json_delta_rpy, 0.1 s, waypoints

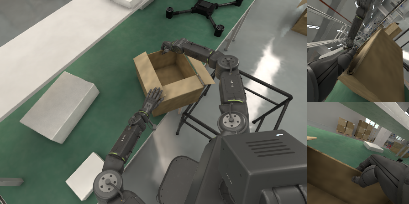R 566 -652 169, 37 13 -92, 70 -69 18, 1, tips 13 30 104, 19 43 105, 4 44 106, -11 43 102, -23 45 92. L 433 -282 171, 7 -53 -85, 2 85 -53, 25, tips 47 -87 62, 23 -122 80, 4 -129 86, -15 -121 82, -34 -103 71. Camera 229 63 979, 24 -39 -89, -89 -46 -4

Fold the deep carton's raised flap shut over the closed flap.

{"right": {"position": {"x": -0.6, "y": 0.4, "z": 0.6}, "rotation": {"roll": 0.4, "pitch": -0.1, "yaw": -0.3}, "grip": 0.00, "thumb": {"thumb_x": 1.1, "thumb_y": 15.1, "thumb_z": -5.5}, "index": {"index_x": -1.4, "index_y": -8.2, "index_z": -3.2}, "middle": {"middle_x": -0.6, "middle_y": -1.5, "middle_z": -0.5}, "ring": {"ring_x": 0.4, "ring_y": -3.4, "ring_z": -1.5}, "little": {"little_x": 0.8, "little_y": -0.8, "little_z": -0.5}}, "left": {"position": {"x": -5.2, "y": -2.3, "z": -22.0}, "rotation": {"roll": 0.5, "pitch": -0.4, "yaw": -0.1}, "grip": 0.32, "index": {"index_x": 0.2, "index_y": 1.1, "index_z": 2.1}, "middle": {"middle_x": -0.9, "middle_y": -0.4, "middle_z": -0.5}, "ring": {"ring_x": 0.0, "ring_y": -1.4, "ring_z": -1.3}, "little": {"little_x": 0.1, "little_y": 0.6, "little_z": 0.5}}}
